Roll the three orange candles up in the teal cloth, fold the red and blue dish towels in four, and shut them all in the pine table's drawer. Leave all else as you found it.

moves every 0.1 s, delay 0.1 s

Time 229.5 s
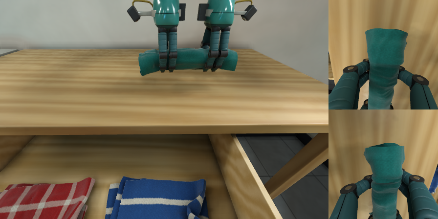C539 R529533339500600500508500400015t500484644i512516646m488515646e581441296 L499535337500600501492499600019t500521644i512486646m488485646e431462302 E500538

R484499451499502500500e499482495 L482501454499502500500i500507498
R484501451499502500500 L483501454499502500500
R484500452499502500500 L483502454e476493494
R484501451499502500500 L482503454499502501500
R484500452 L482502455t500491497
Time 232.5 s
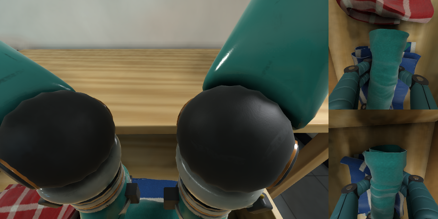C539 R510579268500600500500500400011t500485644i512514645m488513645e552469301 L480582268501600500500500600018t500521644i512486646m488485646e415493292 E500538

R500498500t500468502i500532502m500532502 Lt500527502i500468501m500469501
Rt500468501i500531501m500531501 Lt500528501i500468500m500468500
Ri500521499m500520499 Lt500518499m500478498
Ri500509499 L500500500t500507499i500491499m500491499
hold
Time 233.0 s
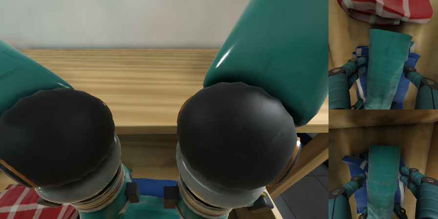C539 R510579268500600500500500400079t500451646i512548647m488547647e552469301 L480582268500600500500500600080t500549646i512453647m488452647e415493292 E500538

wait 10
L500499500
R500498500 L500497500
R500496500 L500494500
R500492500 L500489500
R500488500 L500485500e500489504
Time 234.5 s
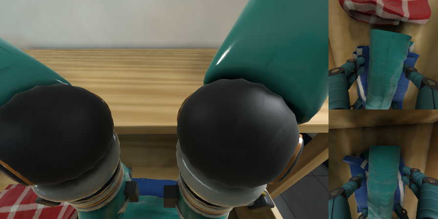C539 R510578268500600500500500400082t500450645i512549647m488549647e552467302 L480580268500600500500500600082t500550646i512452647m488451647e415492293 E500538

R500485500 L500482500e500486505
R500482501 L500479501
R500476502e502476500 L500470504
R500468506e502467498 L500460508
R501458513e509455496 L500451517
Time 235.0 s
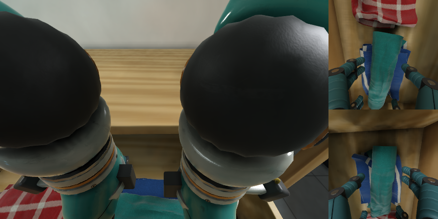C539 R510569268500600500500500400082t500450645i512549647m488549647e553460302 L480569269501600500500500600082t500550646i512451647m488451647e414485295 E500538

R503450520e517447492 L499447526
R506447527e524444487 L497448534500500499500
R510449532 L492454539501500497500
R519456536 L478464536504500491500
R530465537 L462474529508500485500
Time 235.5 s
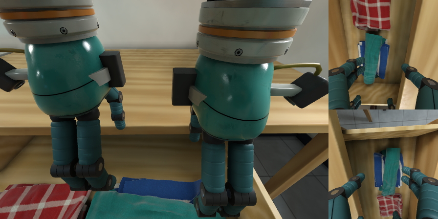C539 R514540282500600500500500400082t500450645i512549647m488549647e569429294 L477540286504600502500498600082t500550646i512451647m488451647e399459291 E500538

R534475534 L452484521510500481500
R533482529501500499500 L450491515510500479500
R530486524 L451494511510500480500
R522491517 L457494509509500483500
R514495511 L464495508508500485500
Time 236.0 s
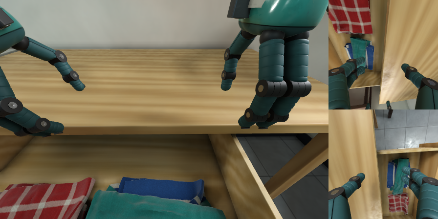C539 R530529297500600500500500400082t500450645i512549647m488549647e588425287 L456534295536592516497484599082t500550646i512451647m488451647e370453260 E500538

R510497508 L467496509507500486500
R507497506 L469496508506500487500
R503498503 L473496507506500489500
L479497506505500492500
R500500500 L489499504503500495500
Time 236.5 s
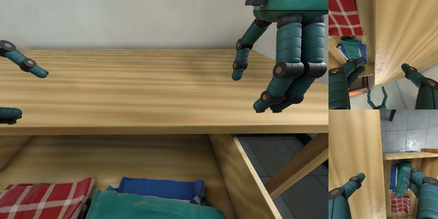C539 R535527301501600500500500400082t500450645i512549647m488549647e593425284 L438531299557578527491474596082t500550646i512451647m488451647e362445236 E500538

hold
hold
hold
hold
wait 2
L501500499
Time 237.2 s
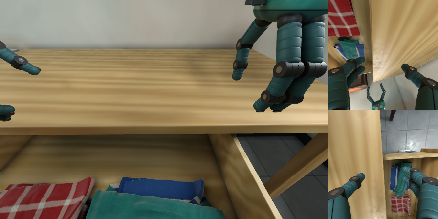C539 R535527301501600500500500400082t500450645i512549647m488549647e593425284 L436531300560574529489472595082t500550646i512451647m488451647e362445234 E500538

hold
hold
L495502492500498500500t500496500i500502500m500502500
L490503483501496499500t500494500i500504500m500505500
L483505472502495497500
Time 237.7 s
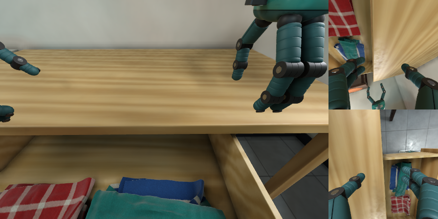C539 R535527300501600500500500400082t500450645i512549647m488549647e593425284 L435531299560574529488472595081t500549646i512452647m488451647e362444233 E500538

L478507463502493496500i500504500m500505500e501489461
L475508459502492496500t500499500i500504500m500505500
L475508456502492495500t500499500i500504500m500505500
L474510454502492495500t500496500i500504500m500505500e508499443
L473510451502491495500t500495500i500505500m500505500e515501441
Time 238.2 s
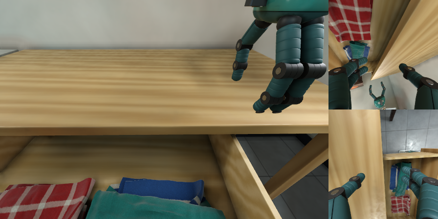C539 R535527300501600500500500400082t500450645i512549647m488549647e593425284 L424534280561569540474470592069t500544646i512458647m488458647e363440211 E500538

Re499498499 L473510450502491495500t500495500i500505500m500505500e518499444
L482507459502493496500t500495500i500505500m500505500e516498461
L491505470501495497500t500495500i500505500m500505500e511496478
L494505475501497498500t500495500i500505500m500505500e508494489
L495505475501497498500t500495500i500505500m500505500e503488503
